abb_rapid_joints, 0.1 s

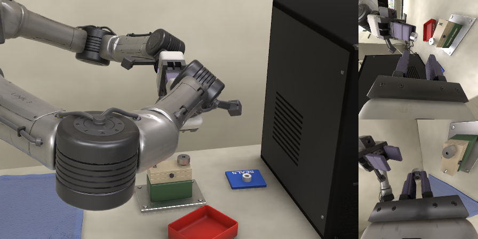R joints 83 58 -89 117 121 -51 -138, 444 -147 186, -8 75 -66, 1 -66 -75, 15. L joints 58 30 -64 107 102 -44 56, 471 -47 190, -6 -93 -36, -5 36 -93, 40. Torso joints 387. Camera 223 -1149 650, 21 89 -42, 97 -22 1
T_ROB_R: MoveAbsJ [83.0,58.4,-88.9,116.6,121.0,-51.5,-138.4], vmax, fine, tool0;
T_ROB_R: g_MoveTo 14.7;
T_ROB_L: MoveAbsJ [58.2,30.0,-64.1,107.2,102.1,-44.4,56.3], vmax, fine, tool0;
T_ROB_L: g_MoveTo 40.4;
Set_torso [386.8];

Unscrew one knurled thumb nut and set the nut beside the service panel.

T_ROB_R: MoveAbsJ [80.1,59.9,-87.8,116.7,127.9,-45.0,-141.9], vmax, fine, tool0;
T_ROB_R: g_MoveTo 0.0;
T_ROB_L: MoveAbsJ [51.7,28.1,-60.1,106.4,107.0,-40.5,47.9], vmax, fine, tool0;
